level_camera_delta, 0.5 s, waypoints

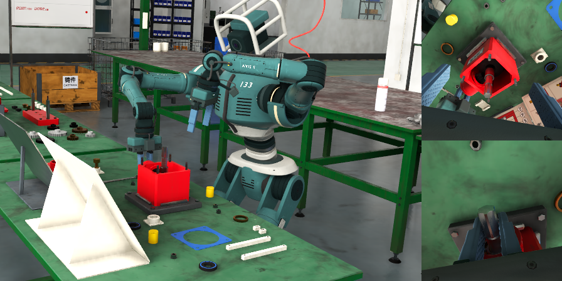R -195 577 1937, 6 99 -9, 83 0 56, 19. L -17 375 1801, -17 98 7, -38 0 -93, 110. Base. Camera 654, 1 23 97, 100 -6 0

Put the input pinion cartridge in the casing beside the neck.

R500500500499500499515 L500500500500500500500 B500500500
